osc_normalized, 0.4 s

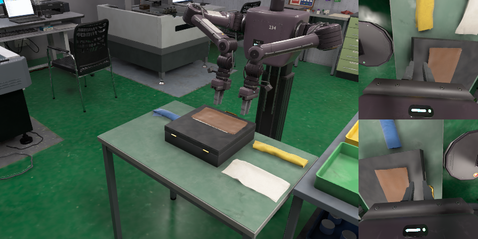R 454 -52 133, 19 0 -98, -98 5 -19, 21. L 452 106 132, 19 0 -98, 98 -1 19, 23. Base. Camera 1622 733 797, -65 -58 -48, -67 74 1

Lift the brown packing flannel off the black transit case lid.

[0.006, 0.003, 0.126, 0.036, 0.049, -0.196, 0.49, -0.016, 0.019, 0.142, 0.001, 0.025, 0.001, 0.58, 0.000, 0.000, 0.000]
